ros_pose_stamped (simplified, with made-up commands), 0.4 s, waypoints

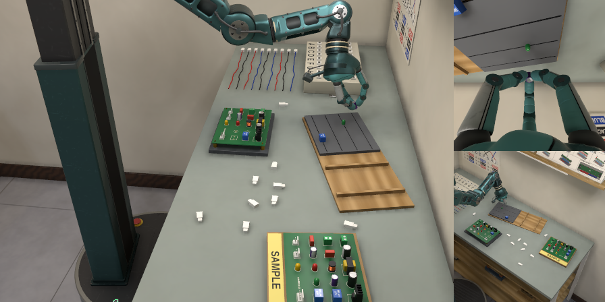R 658 -37 84, 39 -1 -92, 54 81 22, 7, tips 0 -12 151, 10 6 152, -10 6 152. Base. Camera 357 -1233 715, -4 84 -55, 100 2 -4
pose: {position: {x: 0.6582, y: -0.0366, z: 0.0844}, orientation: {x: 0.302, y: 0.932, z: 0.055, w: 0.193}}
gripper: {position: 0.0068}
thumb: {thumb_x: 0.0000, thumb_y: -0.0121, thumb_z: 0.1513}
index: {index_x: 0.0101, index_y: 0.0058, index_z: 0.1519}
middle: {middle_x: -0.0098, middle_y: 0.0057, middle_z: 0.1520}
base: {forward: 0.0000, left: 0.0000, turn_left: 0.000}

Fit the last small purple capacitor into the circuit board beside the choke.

pose: {position: {x: 0.5224, y: -0.0632, z: 0.0998}, orientation: {x: 0.086, y: 0.990, z: 0.005, w: 0.111}}
gripper: {position: 0.0000}
thumb: {thumb_x: 0.0000, thumb_y: -0.0011, thumb_z: 0.1455}
index: {index_x: -0.0057, index_y: -0.0033, index_z: 0.1421}
middle: {middle_x: 0.0058, middle_y: -0.0033, middle_z: 0.1422}
